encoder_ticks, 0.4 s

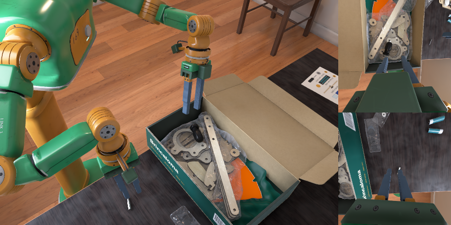R joints 3 62 -9 131 -127 100 95, 304 -284 99, 18 -11 -98, -82 -56 -9, 19. L joints 64 8 -54 68 68 -90 12, 424 -26 137, 0 -39 -92, -60 -74 31, 38. Torso joints 781. Camera 435 -583 757, -9 65 -76, 99 14 1
2082,2749,1944,3537,602,3186,3126,19,2774,2138,1438,2825,2823,1027,2180,38,781

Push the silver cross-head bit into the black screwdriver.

2092,2713,1880,3504,611,3206,3231,19,2746,2132,1352,2896,2712,1106,2107,38,781
